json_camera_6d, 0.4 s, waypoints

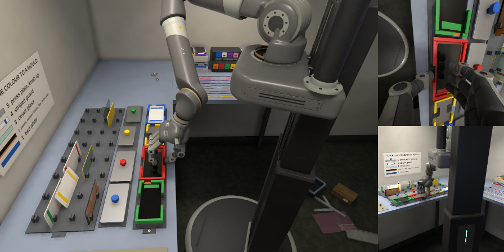R -104 118 949, -41 75 52, -91 -29 -29, 29, tips 0 -29 177, 30 23 178, 0 23 178, -30 23 178. Base. Camera 712, 4 -80 -59
{"arm": {"position": [-0.104, 0.118, 0.949], "rotation": [0.068, 0.596, -0.800, -0.910, -0.292, -0.294], "gripper": 0.029, "thumb": [0.000, -0.029, 0.177], "index": [0.030, 0.023, 0.178], "middle": [0.000, 0.023, 0.178], "ring": [-0.030, 0.023, 0.178]}, "base": [0.000, 0.000, 0.000]}

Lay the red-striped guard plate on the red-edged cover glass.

{"arm": {"position": [-0.157, 0.089, 0.923], "rotation": [0.073, 0.586, -0.807, -0.933, -0.245, -0.262], "gripper": 0.025, "thumb": [0.000, -0.025, 0.176], "index": [0.030, 0.023, 0.178], "middle": [0.000, 0.022, 0.178], "ring": [-0.030, 0.023, 0.178]}, "base": [0.000, 0.000, 0.000]}
